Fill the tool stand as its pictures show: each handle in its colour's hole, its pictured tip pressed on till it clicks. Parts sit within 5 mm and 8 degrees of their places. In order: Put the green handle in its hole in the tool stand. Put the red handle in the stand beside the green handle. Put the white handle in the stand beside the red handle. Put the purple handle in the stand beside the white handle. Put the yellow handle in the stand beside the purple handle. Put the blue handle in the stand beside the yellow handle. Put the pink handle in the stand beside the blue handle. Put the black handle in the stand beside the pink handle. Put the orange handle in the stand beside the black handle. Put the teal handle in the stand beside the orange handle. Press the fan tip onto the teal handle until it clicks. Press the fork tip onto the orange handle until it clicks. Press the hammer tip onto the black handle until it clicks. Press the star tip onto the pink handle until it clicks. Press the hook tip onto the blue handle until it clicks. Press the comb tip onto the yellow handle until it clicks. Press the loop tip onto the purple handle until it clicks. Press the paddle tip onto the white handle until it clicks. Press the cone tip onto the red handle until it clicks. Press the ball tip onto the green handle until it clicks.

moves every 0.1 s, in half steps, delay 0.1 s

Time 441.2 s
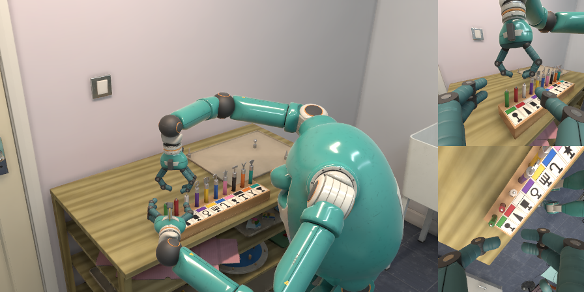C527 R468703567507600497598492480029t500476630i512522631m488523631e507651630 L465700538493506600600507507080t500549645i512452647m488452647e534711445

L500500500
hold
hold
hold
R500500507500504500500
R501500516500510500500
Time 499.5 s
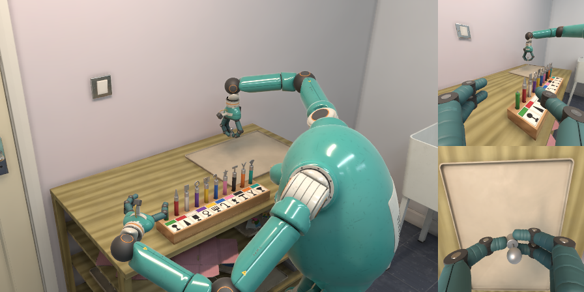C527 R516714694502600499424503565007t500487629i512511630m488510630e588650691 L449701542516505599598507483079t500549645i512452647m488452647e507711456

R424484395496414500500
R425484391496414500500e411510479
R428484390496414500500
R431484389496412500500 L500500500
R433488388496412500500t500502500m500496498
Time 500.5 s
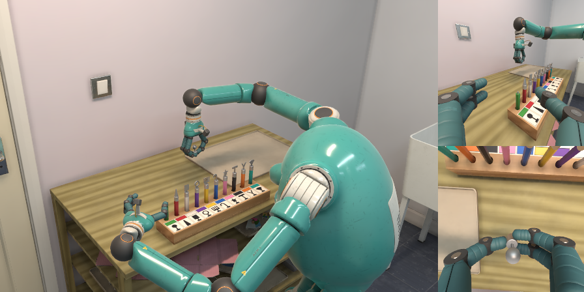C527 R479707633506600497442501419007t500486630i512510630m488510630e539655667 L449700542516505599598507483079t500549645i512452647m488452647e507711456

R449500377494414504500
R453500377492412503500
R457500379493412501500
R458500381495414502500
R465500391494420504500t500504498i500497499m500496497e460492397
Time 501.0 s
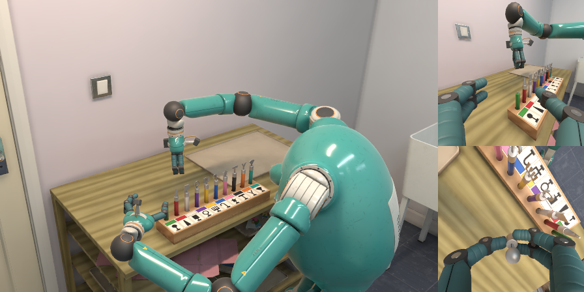C527 R466707599508600497520495402007t500486630i512510630m488510630e522657640 L449700542516505599598507483079t500549645i512452647m488452647e507711456

R470500399494424504500e471490402
R475498413494432504500e478494410
R481502424495440502500t500503499m500497498e486498417
R483500438494450504500
R487504449494458508500
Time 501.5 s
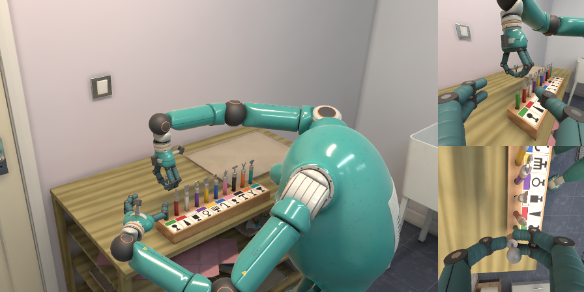C527 R459707577508600496571492430006t500487629i512510630m488510630e517655620 L449701542516505599598507483079t500549645i512452647m488452647e507711456

R492514464496466509500
R494524473498474505500
R496528485498482499500
R498524495501488494500
R500514500
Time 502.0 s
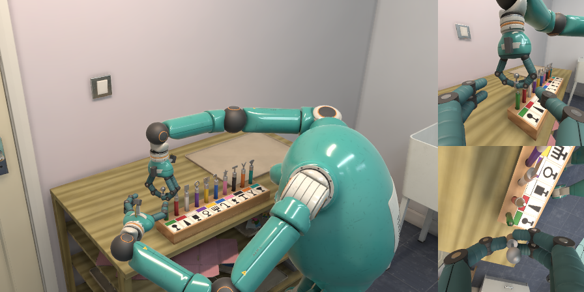C527 R457712567507600495589492456007t500487629i512510631m488510630e516658609 L449700542516505599598507483079t500549645i512452647m488452647e507711456

R500504500
hold
hold
R504502506 L499502517
R510504513 L497504536
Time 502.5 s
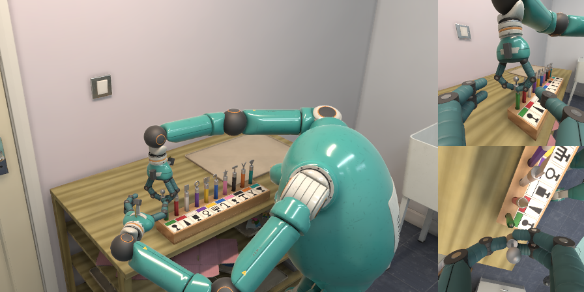C527 R457713567508600496590491457007t500487629i512510631m488510630e516658609 L449700543516505599598507483079t500549645i512452647m488452647e507711457

R511508516499500502500 L495504561
R510510513 L493504580
R506514507 L495506587
R501512503 L494506585
R500508500 L495504567
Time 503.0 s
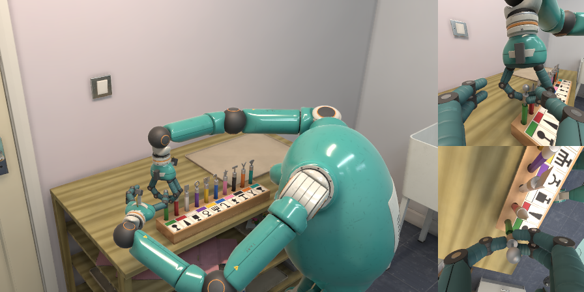C527 R459716570507600496590492457007t500487629i512510631m488510630e516661615 L448702562517505598598507483079t500549645i512452647m488452647e501714469

R500508500 L498502545
L499502522
hold
hold
hold
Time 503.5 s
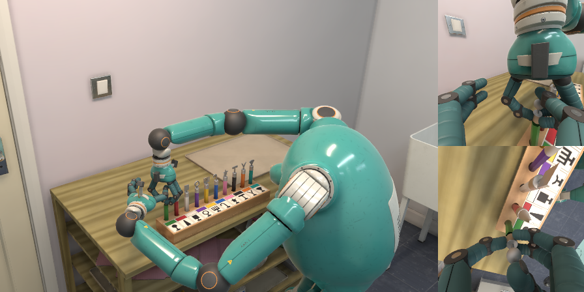C527 R459717570507600496590492457006t500487629i512510630m488510630e516661615 L447703570516506599598507483079t500549645i512452647m488452647e499714473

Rm500496498
Rt500504498i500496498m500495497 L498498504
L499498517
R500502500502500501500 L499500532
Rt500502500i500497499m500496498 L498504539
Rt500503500 L498506534
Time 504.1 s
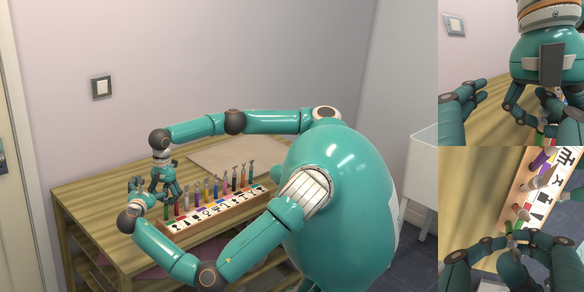C527 R459717570507600496590492457006t500487629i512510630m488510629e516661615 L447703576516505598598507483079t500549645i512452647m488452647e498714477

Rt500504499 L498508519
Rm500495497 L498512506
R499504502i500496498 L500518500
R499508502 L499524497
R498510504t500502499i500497499m500496498 L499532497
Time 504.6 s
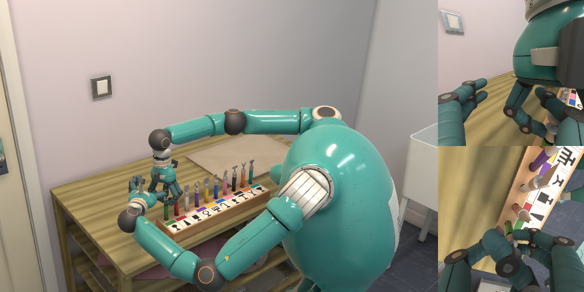C527 R459718570507600496590493457006t500487629i512510630m488510629e516661615 L447705578516505599598507483079t500549645i512452647m488452647e498715479

R499510502t500503499 L497540497
R499508502 L497538497t500501500
R497504501t500504498i500496498m500495497
R497502501 L499520497
L500508500
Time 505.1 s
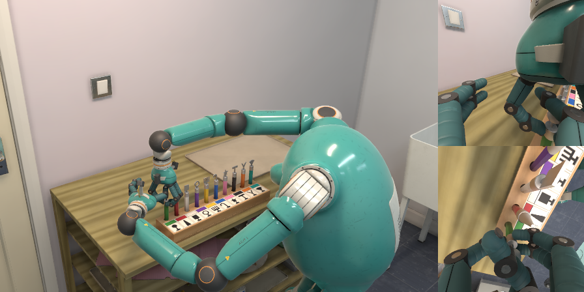C527 R459719570507600496590492457006t500486629i512510630m488510629e516662615 L447707578516506598599503484079t500549645i512452647m488452647e498715480

R496500500 L500494500
R496498498 L500484500
L503484499t500501500
L503490499
Rt500503500i500497499m500497499
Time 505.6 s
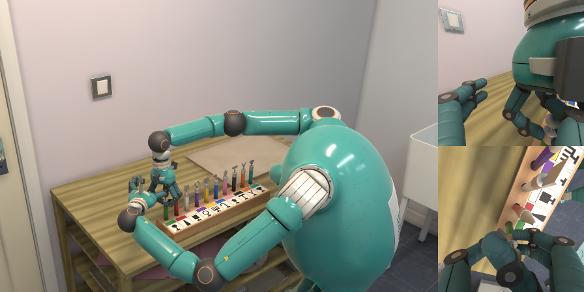C527 R459719570507600496590492457006t500487629i512510631m488509629e516662615 L447705578516506598598507483080t500549645i512452647m488452647e498715479

hold
Rt500502500i500498499m500498499 L499500497
Rt500501499i500499499m500499499 L500498485
Rt500499499i500501499m500500499 L502496466
R503504499t500498499i500502499m500502499 L504492441
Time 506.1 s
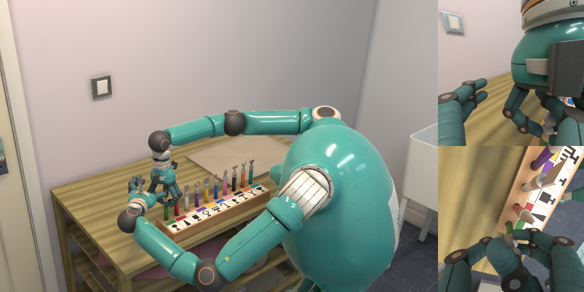C527 R459719570507600496590492457007t500486630i512511631m488510630e516662615 L447704575516505599598507483080t500550645i512452647m488452647e499715476

R503506499t500496500i500503500m500503500 L507490420
R503506499t500495500i500505500m500504500 L508488406
R505502498t500491500i500512500m500511501 L507488398
R503482499t500493500i500510500 L506492407
R500458500t500496500 L505494424
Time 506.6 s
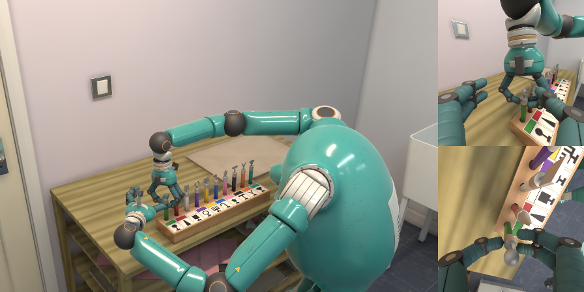C527 R460718569507600496590492457025t500478629i512520631m488519630e516662616 L449701550516506599598507484080t500550645i512452647m488452647e505713461

R501436498i500502500e499458497 L504496451
R505426493 L501500472
R514432482 L500502489
R522450470
R523474468 L500502500
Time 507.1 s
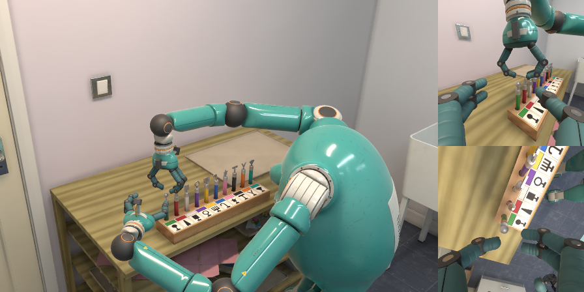C527 R462701566506600496590493457029t500476629i512523631m488522630e517652615 L449700543516505599598507483080t500550645i512452647m488452647e507712457

R520492474
R513500486
R504500495
hold
hold
R507492499t500496500i500503500m500504500
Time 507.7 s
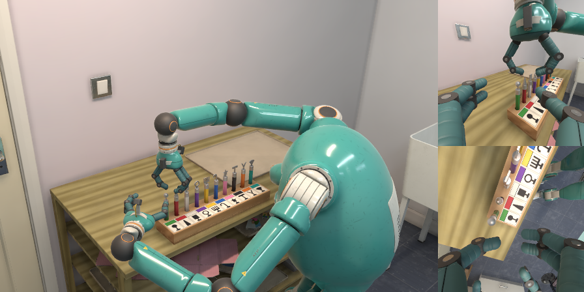C527 R465700562507600496590492457029t500476629i512523631m488522630e517652614 L449700543516505599598507483080t500550645i512452647m488452647e507712457

R513480499t500489502i500512503m500512503
R522466499t500486508i500518512m500518512
R529458498t500486511 L500500500
R534456497
R532456497t500496505e505472513
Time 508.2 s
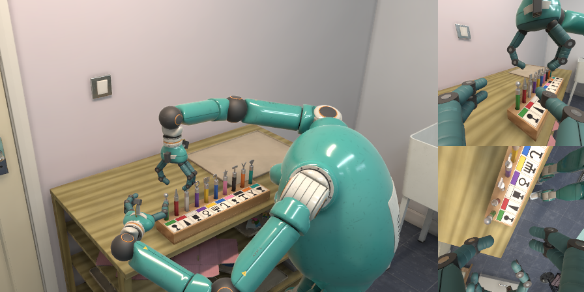C527 R471692562506600496590493457062t500461638i512540642m488540641e517648618 L449700543516505599598507483080t500550645i512452647m488452647e507712457

R525464498
R518476499
R509490500
Rt500499499
Rt500499500
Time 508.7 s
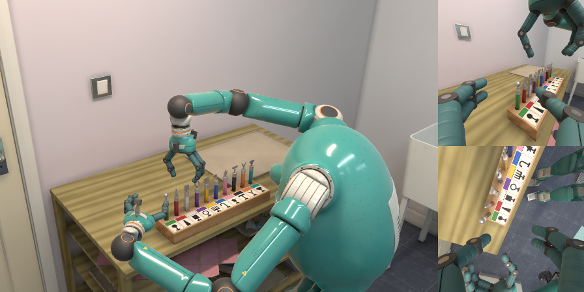C527 R476685561506600496590493457065t500459642i512541643m488541642e518644620 L449700543516505599598507483080t500550645i512452647m488452647e507712457

hold
hold
R500500500
hold
hold
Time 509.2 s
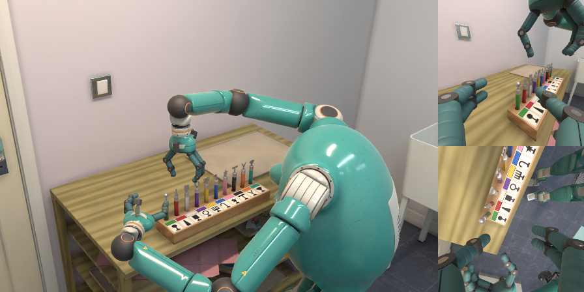C527 R476685561507600496590492457066t500458642i512541643m488541642e518644620 L449700543516505599598507483080t500550645i512452647m488452647e507712457

hold
hold
hold
hold
hold
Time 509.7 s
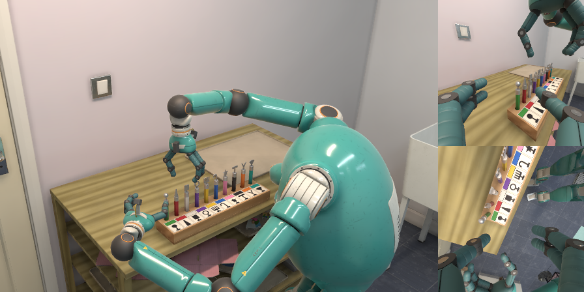C527 R476685561507600496590492457066t500458642i512541643m488541642e518644620 L449700543516505599598507483080t500550645i512452647m488452647e507712457

done
